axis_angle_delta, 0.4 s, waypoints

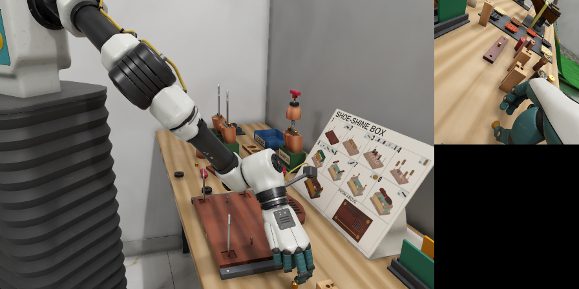R 36 -760 48, 10 -9 -99, -69 -72 0, 26, tips 15 26 125, 23 68 125, 7 67 126, -10 40 66, -21 39 60. Base. Camera -565 -940 536, 80 50 -33, 53 -85 -1

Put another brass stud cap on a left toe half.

position: -0.1 0.1 -3.0; gripper: 2.6; thumb: 0.0 0.0 0.0; index: 0.0 -0.1 0.1; middle: 0.0 0.0 0.0; ring: 0.0 0.0 0.0; little: 0.0 0.0 0.0
base: 0.0 0.0 0.0
